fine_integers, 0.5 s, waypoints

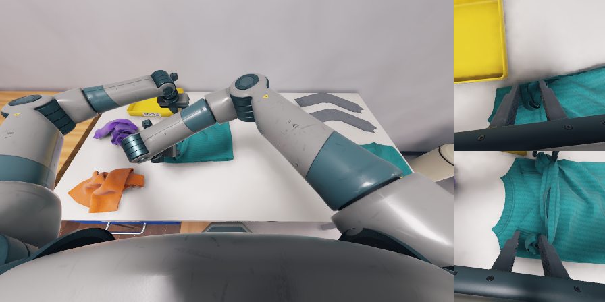R 490 250 854, 50 0 -87, 0 -100 0, 40. L 726 239 853, 34 0 -94, 0 -100 0, 40. Base. Head 0 57. Camera 126 3 1435, 54 0 -84, 0 -100 0
48993,25041,85439,30345,27,8072,4009,72639,23924,85319,30934,-7,5452,4036,0,0,0,5,9997

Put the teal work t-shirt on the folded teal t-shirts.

48995,21041,91439,30356,-105,8041,4409,72641,19924,91319,30945,-100,5484,4436,-2,-2,0,-7,9990
